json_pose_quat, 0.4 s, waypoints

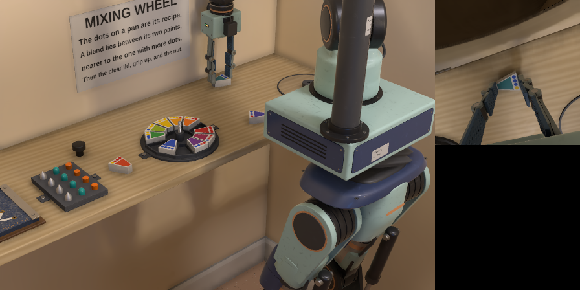R 578 -142 37, 2 0 -100, -7 -100 0, 46. Base. Camera -773 1053 861, 65 -57 -51, -66 -75 1
{"arm": {"position": [0.578, -0.142, 0.037], "rotation": [0.001, -0.999, 0.036, -0.009], "gripper": 0.046}, "base": [0.000, 0.000, 0.000]}

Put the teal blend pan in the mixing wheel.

{"arm": {"position": [0.577, -0.139, 0.089], "rotation": [-0.001, -1.000, 0.027, -0.008], "gripper": 0.041}}
